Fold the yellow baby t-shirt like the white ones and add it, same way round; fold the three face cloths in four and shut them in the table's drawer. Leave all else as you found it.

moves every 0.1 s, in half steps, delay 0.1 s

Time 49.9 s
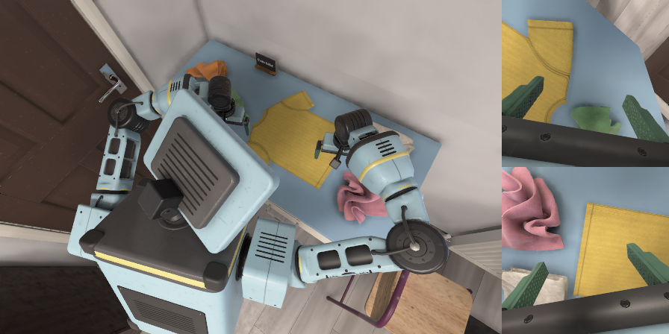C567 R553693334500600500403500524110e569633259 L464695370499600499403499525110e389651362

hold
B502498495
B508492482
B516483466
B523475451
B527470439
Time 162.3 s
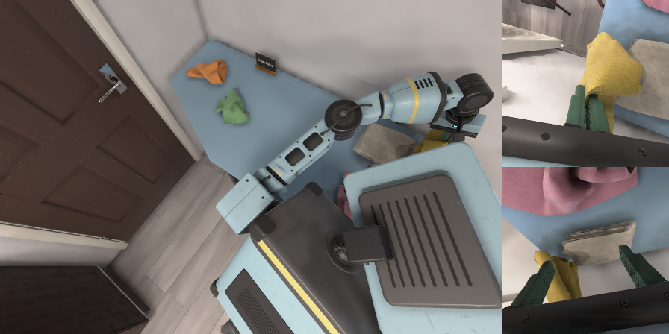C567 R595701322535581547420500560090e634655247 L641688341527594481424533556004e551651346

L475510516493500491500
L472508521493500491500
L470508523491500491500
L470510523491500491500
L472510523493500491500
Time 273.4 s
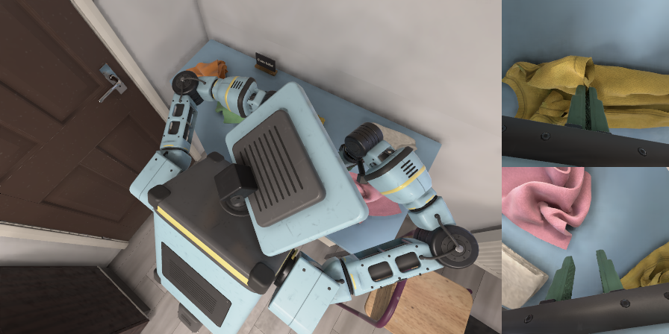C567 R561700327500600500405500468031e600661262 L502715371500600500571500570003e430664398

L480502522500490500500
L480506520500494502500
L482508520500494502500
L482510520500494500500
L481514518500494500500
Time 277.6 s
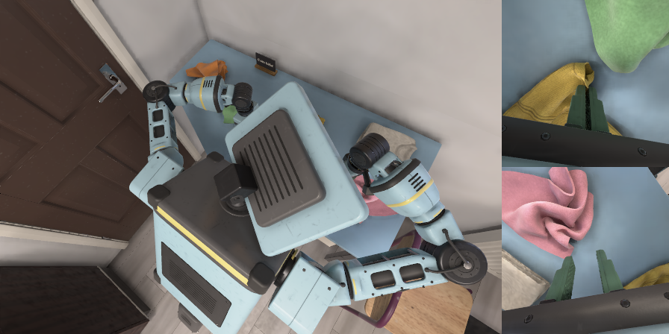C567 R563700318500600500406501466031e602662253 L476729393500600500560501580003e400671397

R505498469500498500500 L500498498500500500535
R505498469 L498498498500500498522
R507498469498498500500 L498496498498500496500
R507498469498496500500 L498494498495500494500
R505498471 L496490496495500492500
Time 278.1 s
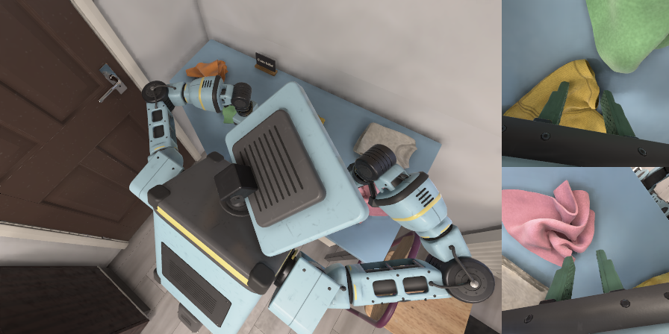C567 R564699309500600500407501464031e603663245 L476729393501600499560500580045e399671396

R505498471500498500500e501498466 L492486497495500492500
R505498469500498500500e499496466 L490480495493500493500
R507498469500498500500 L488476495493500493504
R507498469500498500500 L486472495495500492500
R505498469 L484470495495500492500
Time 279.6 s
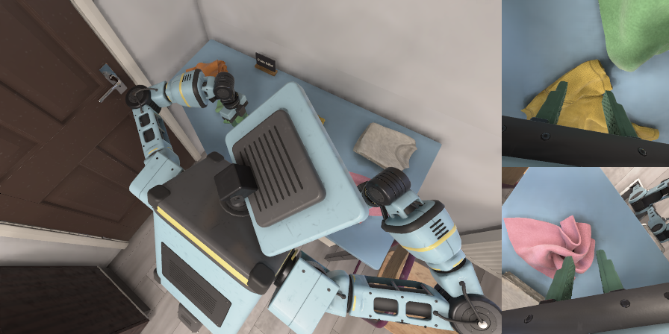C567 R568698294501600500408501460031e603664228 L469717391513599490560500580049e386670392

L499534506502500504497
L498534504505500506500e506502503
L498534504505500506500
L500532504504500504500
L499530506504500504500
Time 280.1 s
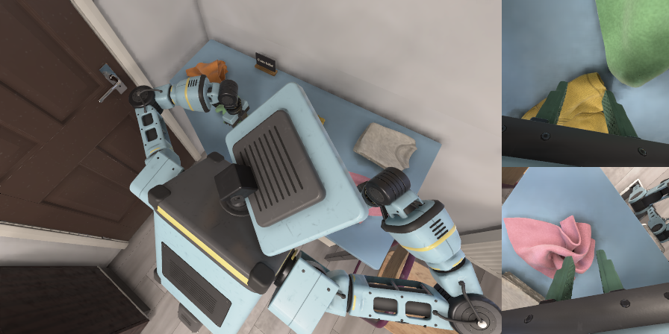C567 R568698294500600500408501460031e603664228 L469727392509599493560500580049e387672393

L498520502
hold
L500500500
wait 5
L500502500
L500506500
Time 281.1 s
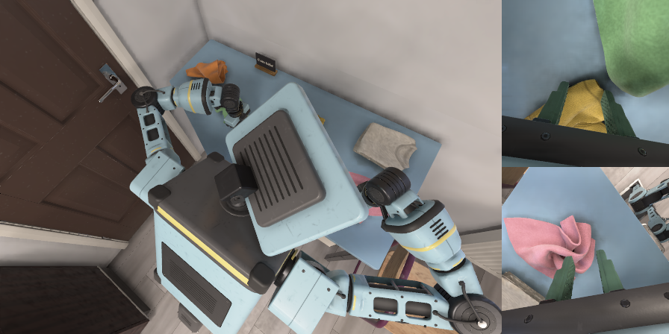C567 R568698294501600500408501460031e603664228 L469731393507600495560500580046e388673393

L500506500
L500506500
L502506500
L502506500
L500504500
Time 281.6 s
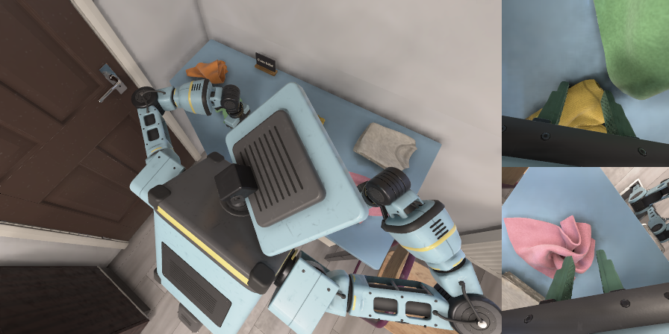C567 R568698294501600500408501460031e603664228 L469732393507600495560500580046e388674393

hold
hold
L500504500498500500496
hold
L500506498500500502497
hold
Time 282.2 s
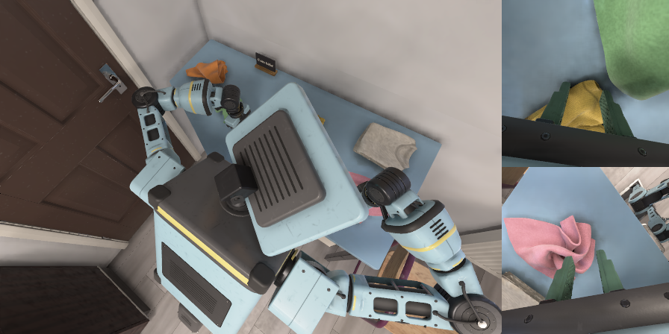C567 R568698294501600500408501460031e603664228 L469733393507600495560500580042e388674393

hold
L500506500498500500500
hold
L498506498
L498506498498500500496
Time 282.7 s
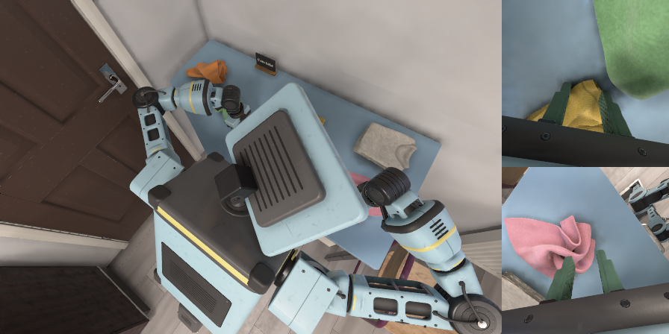C567 R568698294501600500408501460031e603664228 L469733393507600495560500580039e388674393

hold
L500506498498500502497
hold
L498506498498500500496
hold
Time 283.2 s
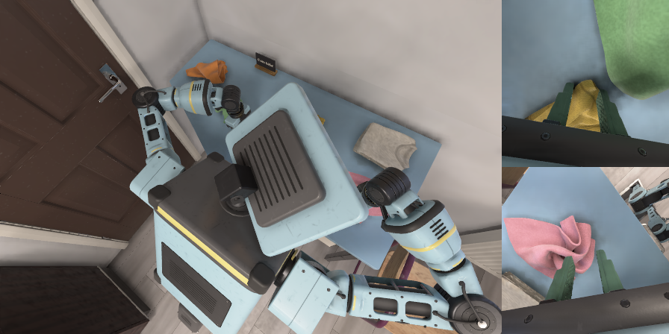C567 R568698294501600500408501460031e603664228 L469733393507600495560500580033e389674393

L498506500500500500497
L500506500500500502500
L500506498498500502496
hold
L498508498498500500497
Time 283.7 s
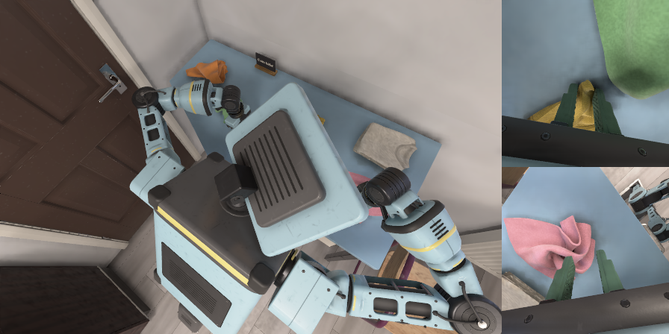C567 R568698294501600500408501460031e603664228 L469733393507600495560499580022e388674393

hold
L498506498498500502496
hold
L498506500500500500497
L498506500500500500500
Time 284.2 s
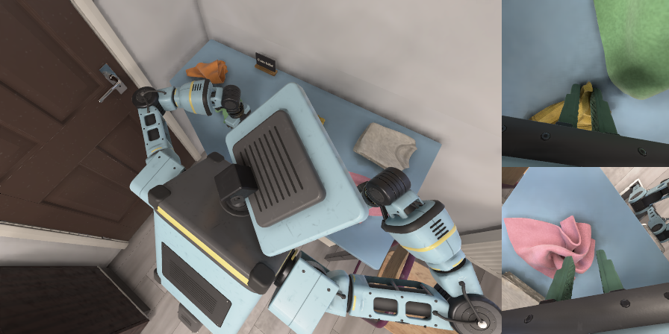C567 R568698294500600500408501460031e603664228 L469733393507600495560500580016e389674393

L498508498498500500497
L500506498498500502500
L500506500498500502497
hold
L498506498500500500497
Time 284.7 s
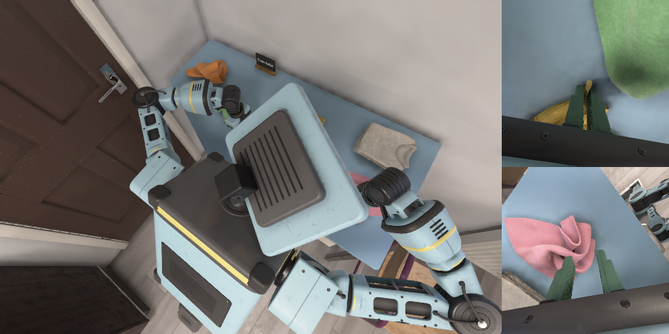C567 R568698294501600500408501460031e603664228 L469733393507600495560500580006e389674393

hold
L498508500
hold
hold
L500484500503500506506
L500468498505500510500
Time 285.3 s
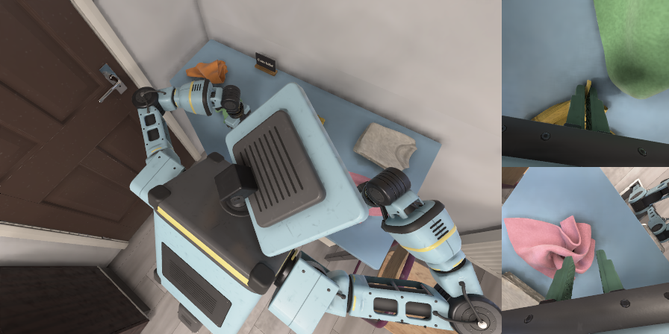C567 R568698294501600500408501460031e603664228 L469733393507600495560499580004e388674393

L505460493507500509500
L511460489507500509500
L515460487505500510500
L519462486505498510500
L521466484507498509500
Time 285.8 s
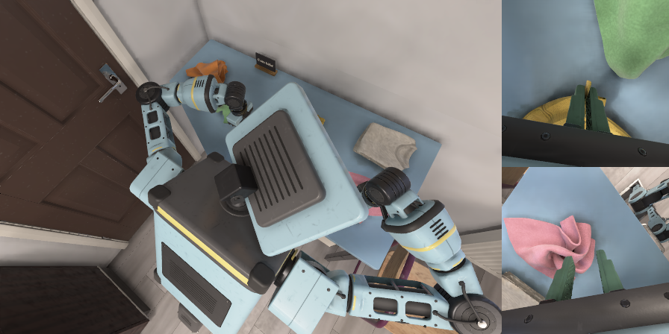C567 R568698294501600500408501460031e603664228 L471723391499600501560500580004e395670395

L524468480507500509500
L528470475507502509500e553474509
L530472475507500509500e555470505
L532478473507500509500
L534482471505500510500
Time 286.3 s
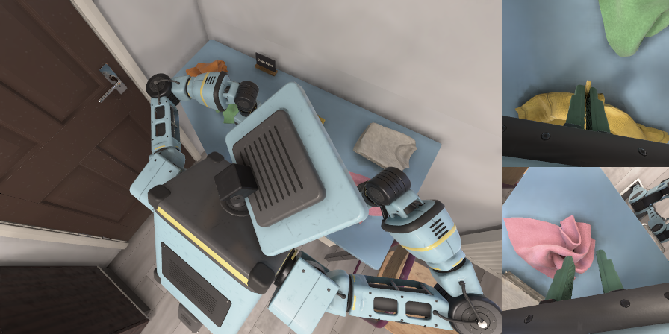C567 R568698294501600500408501460031e603664228 L478714385490599507560500580004e408663398

L536482471505500510500
L535486469507500509500e562472497
L537492469507500509500e565460490
L537496469507500507500e565462486
L537500469507500507500e563468484
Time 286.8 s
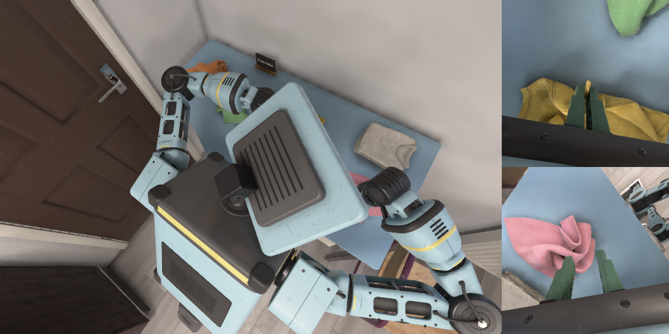C567 R568698294501600500408501460031e603664228 L487710377481597513560501580004e426656397

L535504469507500509500e567470480
L536506471507500509500e565480480
L534510471507500507500e563492480
L532516473505500508500e559498481
L528516475505500508500e554490477
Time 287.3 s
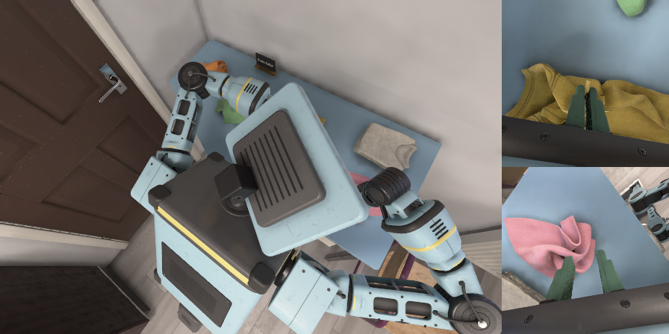C567 R568698294501600500408501460031e603664228 L497711369473594520559500580004e443650392

L517510484505500506500e535488483
hold
hold
L500500502
hold
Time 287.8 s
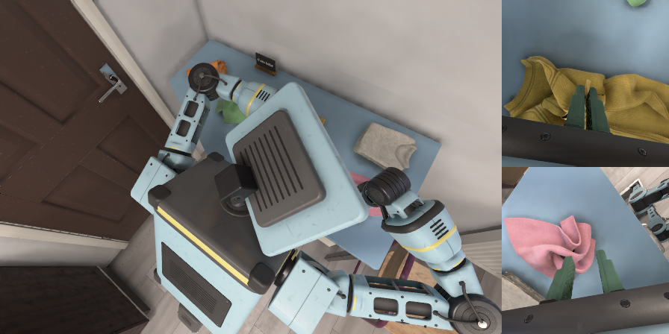C567 R568698294501600500408501460031e603664228 L501713366469593522559500580004e451648389

hold
hold
L494482505496500496500
L489466509493500493500
L483462514493500491500
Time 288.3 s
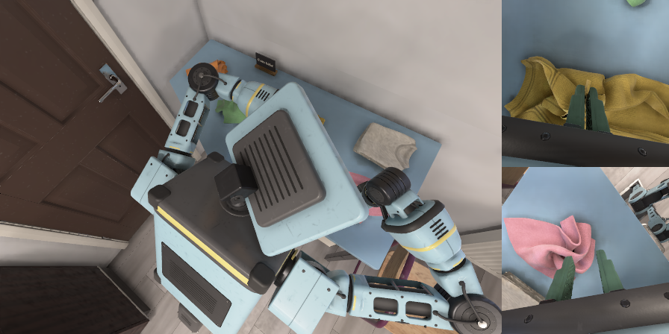C567 R568698294500600500408501460031e603664228 L501712366470593521560501580004e449648389

L481468514493500491500
L479476516491498491500
L478484518491498491500
L476492520493500491500
L474498520493500491500
